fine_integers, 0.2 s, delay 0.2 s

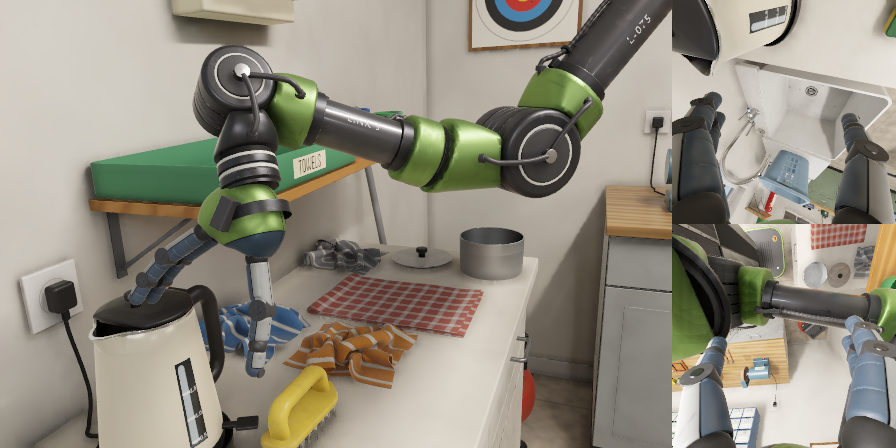R 216 -262 799, 0 0 -100, 100 0 0, 126, tips 0 -75 146, 12 74 147, -12 74 147. L 532 686 250, 33 34 -88, -94 6 -33, 126, tips 0 75 145, 12 -74 147, -12 -74 147. Base. Camera 176 1068 482, 44 -86 -26, -89 -44 -5
21577,-26224,79925,-22216,-22206,37,12610,0,-7477,14560,1151,7354,14675,-1151,7355,14675,53172,68606,24972,-18666,18696,100,12610,0,7517,14543,1151,-7408,14653,-1151,-7409,14653,0,0,0

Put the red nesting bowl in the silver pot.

23435,-22650,81325,-22395,-19198,-388,9797,0,-5583,14550,1151,5467,14667,-1151,5468,14667,53182,68619,24969,-18660,18688,95,12610,0,7519,14543,1151,-7410,14652,-1152,-7410,14652,-6,8,-3
